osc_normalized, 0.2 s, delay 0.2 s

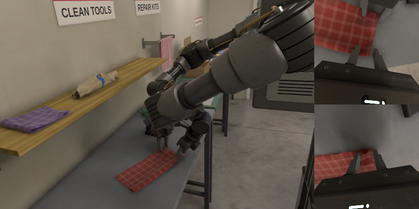R 513 -117 21, 1 4 -100, -35 -94 -4, 37. L 415 -85 24, 48 -12 -87, -33 -94 -5, 37. Base. Camera 128 759 637, 38 -84 -38, -92 -38 -8

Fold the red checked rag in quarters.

[-0.001, 0.000, -0.004, -0.011, -0.007, 0.001, 0.39, 0.000, 0.000, 0.000, 0.000, 0.000, 0.000, 0.33, 0.000, 0.000, 0.000]
